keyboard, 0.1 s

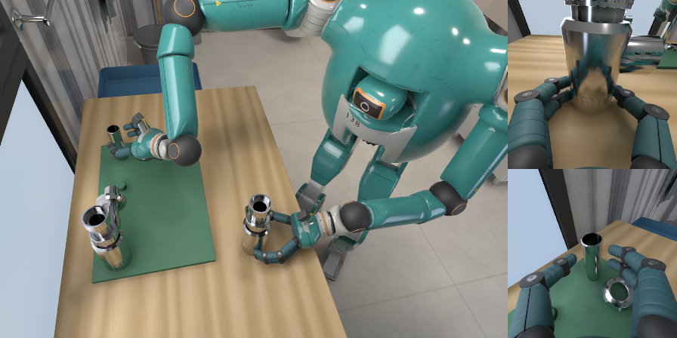R -297 649 613, -79 38 48, 51 -1 86, 45, tips 0 -32 146, 12 30 147, -12 30 147. L 64 723 374, -95 26 -16, -16 0 99, 54, tips 0 36 145, 12 -35 146, -12 -35 146. Base. Camera 1508, 6 77 63, 100 -7 0

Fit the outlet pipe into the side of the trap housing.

R> a4 f2 w3 x10 thumb 0 1 0 L> x15
